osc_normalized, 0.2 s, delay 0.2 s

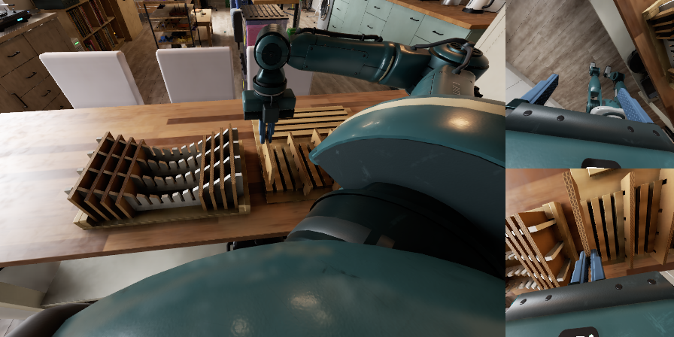R 338 -365 131, 0 0 -100, -63 -77 0, 7. L 318 243 295, 0 0 -100, 0 -100 0, 110. Base. Head -46 49. Camera 83 -56 465, 46 -47 -75, -72 -70 0

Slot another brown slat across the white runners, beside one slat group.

[0.144, 0.197, 0.111, 0.000, 0.000, 0.000, 1.00, 0.000, 0.000, 0.000, 0.000, 0.000, 0.000, -1.00, 0.000, 0.000, 0.000, 0.000, 0.000]
